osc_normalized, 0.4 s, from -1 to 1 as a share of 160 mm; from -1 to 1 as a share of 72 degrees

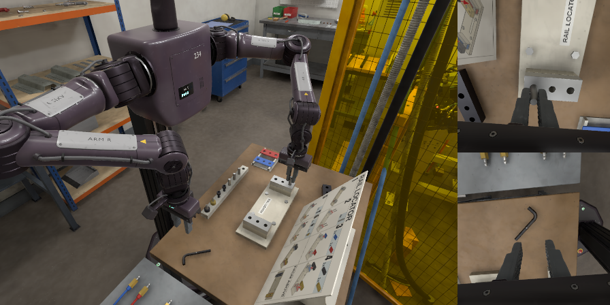R 301 -284 158, 0 1 -100, -100 -1 0, 32. L 474 141 96, 0 0 -100, -100 -1 0, 10. Base. Camera 658 -590 772, -43 67 -61, 84 54 0

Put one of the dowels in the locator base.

[0.000, 0.000, 0.000, 0.000, 0.000, 0.000, 0.42, 0.003, -0.003, -0.061, 0.000, 0.000, 0.000, 1.00, 0.000, 0.000, 0.000]
